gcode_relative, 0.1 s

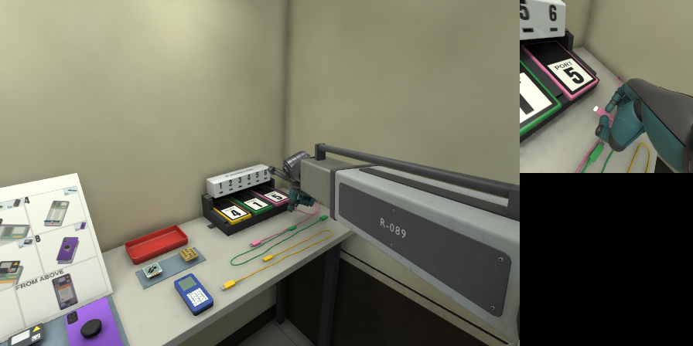R 752 -142 803, 13 16 -98, 53 -85 -7, 0, tips 19 35 105, 19 57 104, 7 33 74, -8 29 66, -17 31 59. Base. Camera 54 288 1253, 86 -37 -36, -40 -92 -1

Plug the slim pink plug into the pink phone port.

G91 G1 X3.9 Y-1.9 Z-0.9 A0.1 B-0.1 C-3.6 S0.4
